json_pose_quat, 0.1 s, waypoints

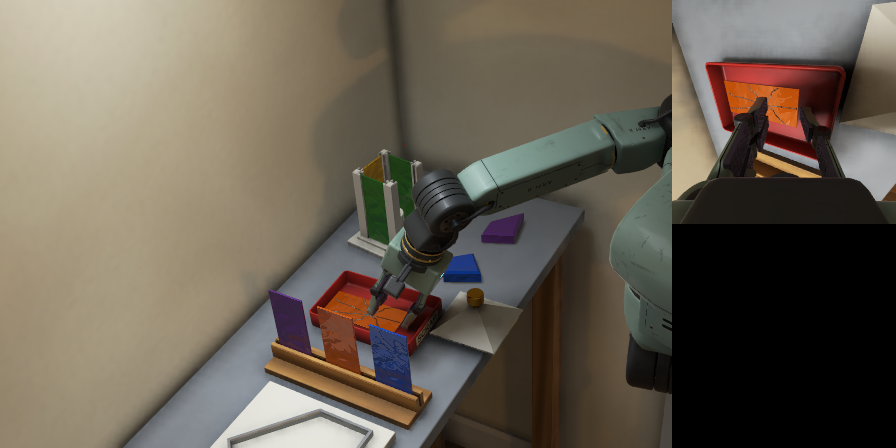R 672 43 37, 38 11 -92, -88 -27 -40, 42. Base. Camera -152 734 988, 65 -48 -59, -66 -74 -12
{"arm": {"position": [0.672, 0.043, 0.037], "rotation": [0.163, -0.787, 0.583, -0.121], "gripper": 0.042}, "base": [0.000, 0.000, 0.000]}

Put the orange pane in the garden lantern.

{"arm": {"position": [0.672, 0.043, 0.041], "rotation": [0.163, -0.787, 0.583, -0.122]}}
